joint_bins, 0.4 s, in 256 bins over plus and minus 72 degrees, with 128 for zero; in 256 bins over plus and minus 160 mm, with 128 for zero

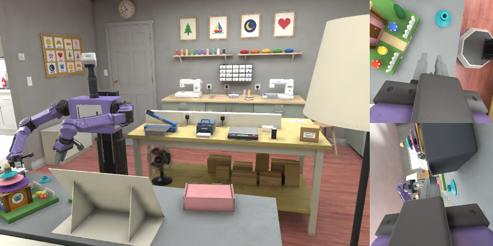R joints 40 63 112 94 28 -33 -39, 584 -193 856, 62 79 -2, -1 -1 -100, 0. L joints 94 33 87 67 -35 -92 -36, 615 119 940, -4 -47 -88, -100 7 0, 20. Torso joints 691. Base. Camera 1742 1106 1465, -94 -24 -25, -24 97 -2

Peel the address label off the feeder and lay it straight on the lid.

129 130 128 131 128 129 128 0 128 128 128 128 128 128 128 55 128 128 128 128
